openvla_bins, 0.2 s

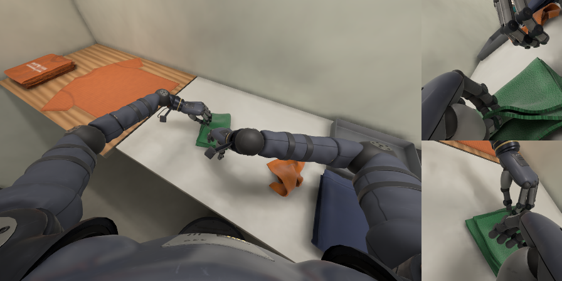R 17 32 569, -13 55 83, -41 -79 45, 70, tips 14 5 124, 21 89 125, 4 89 125, -13 90 122, -27 92 108. L -26 -85 688, 46 50 73, -88 12 46, 0, tips 17 -44 122, 23 -59 125, 5 -60 125, -13 -55 122, -28 -57 109. Base. Head 6 54. Camera 564, 0 -58 -81

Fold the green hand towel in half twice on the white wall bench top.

128 128 128 128 128 128 186 128 128 128 128 128 128 128 128 128 128 128 128 128 128 128 127 131 125 128 131 130 0 128 128 128 128 128 128 128 128 128 128 128 128 128 128 128 128 128 128 128 128
